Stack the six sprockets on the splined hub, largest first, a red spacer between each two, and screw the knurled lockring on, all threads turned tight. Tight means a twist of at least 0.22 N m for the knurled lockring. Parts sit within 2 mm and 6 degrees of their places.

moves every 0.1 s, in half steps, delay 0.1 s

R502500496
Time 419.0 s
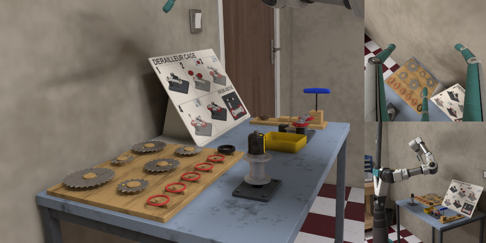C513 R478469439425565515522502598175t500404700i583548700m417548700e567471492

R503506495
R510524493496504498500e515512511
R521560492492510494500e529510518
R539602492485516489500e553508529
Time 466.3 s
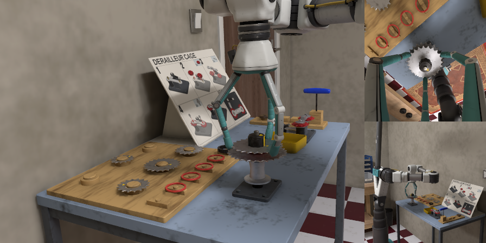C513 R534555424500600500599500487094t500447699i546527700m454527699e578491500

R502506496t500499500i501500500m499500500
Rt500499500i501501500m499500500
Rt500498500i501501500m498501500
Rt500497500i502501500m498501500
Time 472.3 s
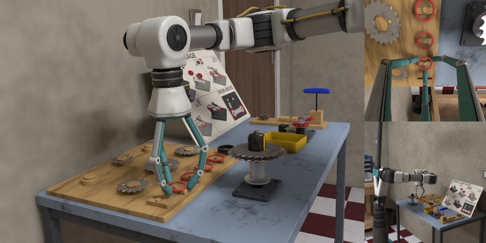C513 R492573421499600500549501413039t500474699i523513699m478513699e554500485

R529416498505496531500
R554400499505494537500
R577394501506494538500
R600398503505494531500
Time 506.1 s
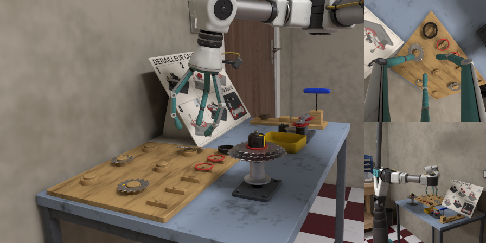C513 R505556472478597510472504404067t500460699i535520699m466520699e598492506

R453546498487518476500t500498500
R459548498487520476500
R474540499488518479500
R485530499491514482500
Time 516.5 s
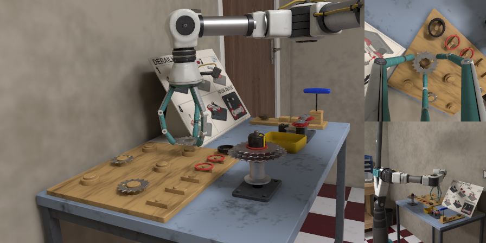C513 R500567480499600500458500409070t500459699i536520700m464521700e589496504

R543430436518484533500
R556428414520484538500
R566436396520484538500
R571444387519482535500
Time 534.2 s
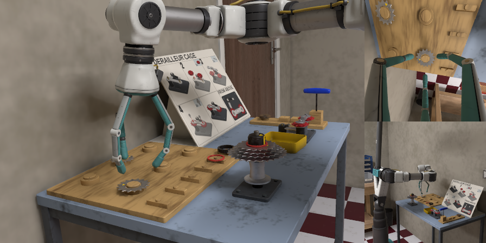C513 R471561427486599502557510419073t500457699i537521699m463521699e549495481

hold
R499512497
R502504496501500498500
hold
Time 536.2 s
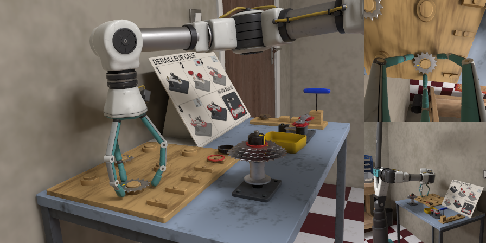C513 R470573427500600500558500419073t500457699i537521699m463521699e544500476

Rt500505500i496498500
Rt500501500i499500500m500500501
Rt500504499i494497499m506497499
Rt500507499i491495499m509495499
hold
Ri492495499m508495499
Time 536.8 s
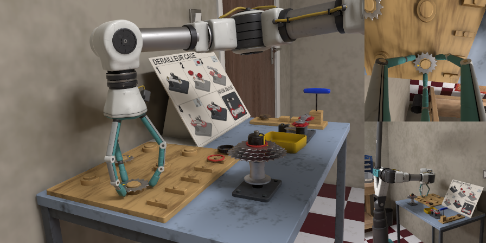C513 R469573427500600500558500419063t500463699i532519700m467519699e544500476

Rt500506499
Ri492495498
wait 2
R502496496500490500500
R502492496500478500500
R502484496500466504500
R504478497502458510500
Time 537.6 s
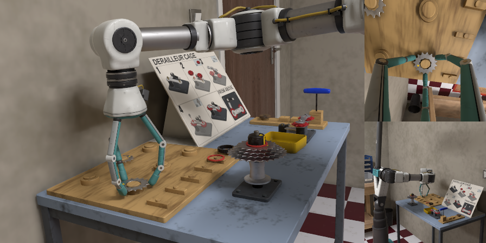C513 R469572427500600500563500423062t500463699i532519699m467519699e544500477

R508472497504456515500
R512468497506454520500
R520464494508456526500
R527460495509456528500
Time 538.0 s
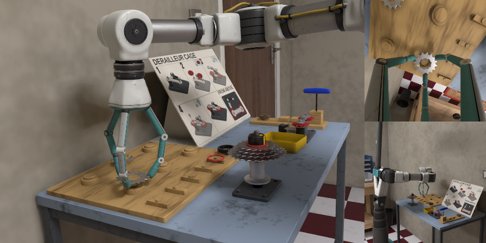C513 R470568427491600501580508440062t500463699i532519699m467519699e547497479

R534458494511458529500
R540456495513458528500
R547458493516458527500e550476539
R552458493517458526500e554474541
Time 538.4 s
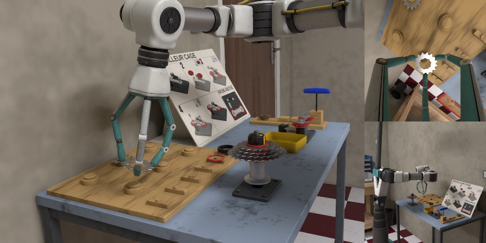C513 R474561427475597503589524461062t500463699i532519699m467519699e554494486

R555460495518458522500
R558462494518456517500
R558464494520454509500
R558466494521452503500
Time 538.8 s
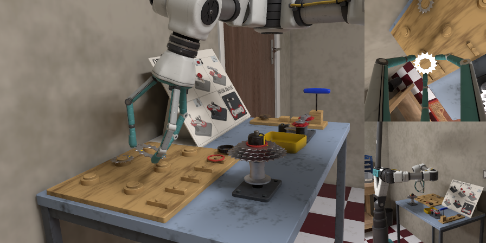C513 R481554426462592505591538485062t500463699i532519699m467519699e563489492

R558468494521452499500
R558470494521452497500
R558472494520452496500
R561472493520452496500
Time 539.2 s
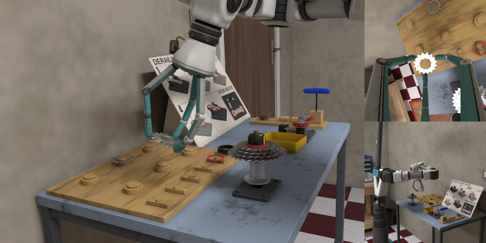C513 R490549426460592505591539514062t500463699i532519699m467519699e568485495

R561474493520452496500
R562476494521452497500
R562478494521454497500e539478516
R562480494521454497500
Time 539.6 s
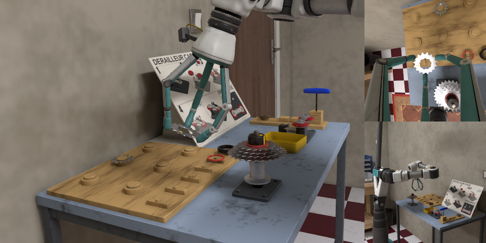C513 R500545426460592505584534541062t500463699i532519699m467519699e573481498

R562480494521454497500
R565482493520452496500
R565484493520452496500
R565486493520452496500
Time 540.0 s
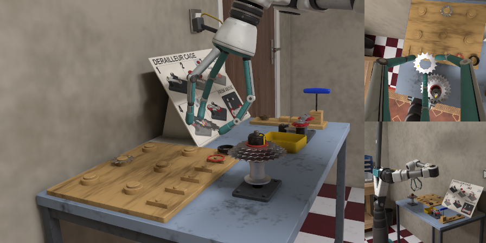C513 R510542425460592505571527565062t500463699i532519699m467519699e578477499

R563490492519452491500
R562492494519452489500
R561496493516454481500
R558498494512456475500
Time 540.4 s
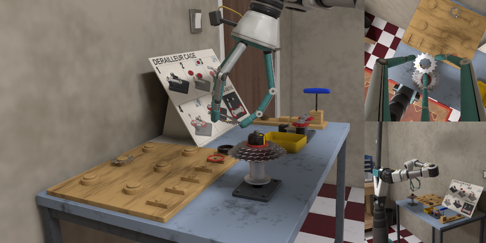C513 R520540425463593504552517584062t500463699i532519699m467519699e583475501

R552502493510458469500
R545506494508458468500
R537514495506458468500e497514501
R531520495504458469500e496514500
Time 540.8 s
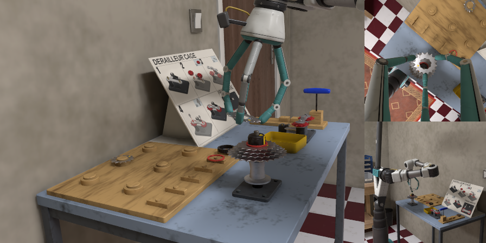C513 R529540425477597503533505594062t500463699i532519699m467519699e584475501

R522524495504458469500e487522500
R515526496501458470500e483528499
R506528496501456474500e482532500
R502526496500454480500e487528500
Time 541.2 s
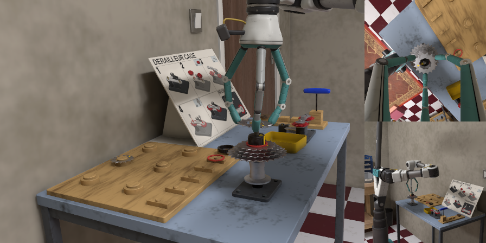C513 R534544424493600501510500599062t500463699i532519699m467519699e582477501

R502524496501450489500
R502520496501450494500
R502516496501458498500
R502510496500468500500
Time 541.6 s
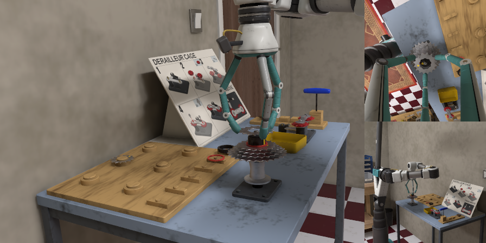C513 R534547424500600500487500599062t500463699i532519699m467519699e579480500

R500506496
R502502496500490500500
hold
hold
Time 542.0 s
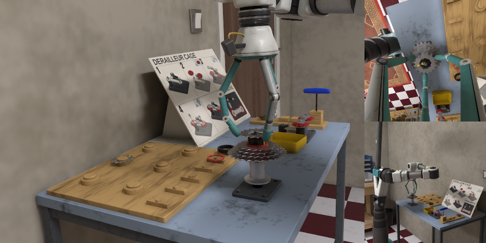C513 R534549424500600500473500596062t500463699i532519699m467519699e579481500

hold
hold
R500502496
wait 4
R500502496
R500504496
R500506496
R500508496
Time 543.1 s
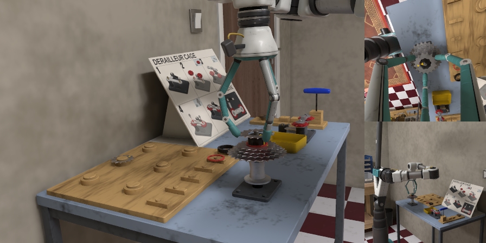C513 R534549424500600500473500596062t500463699i532519699m467519699e579481500

R500508496
R502508496
R502508496
R502508496
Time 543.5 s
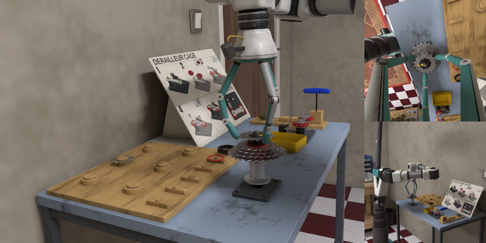C513 R534550424500600500473500596062t500463699i532519699m467519699e578482500

R502508496
hold
hold
hold
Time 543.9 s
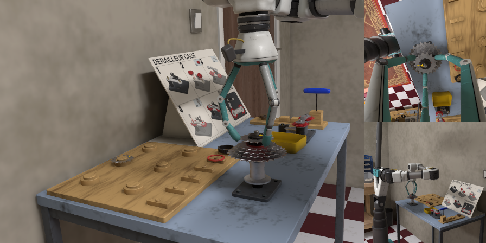C513 R534551424500600500473500596062t500463699i532519699m467519699e578483500

hold
R500502496
R500506496
R500508496
R500508496t500504500i494496499m506496499
R500506496t500501500i498499500m502499500
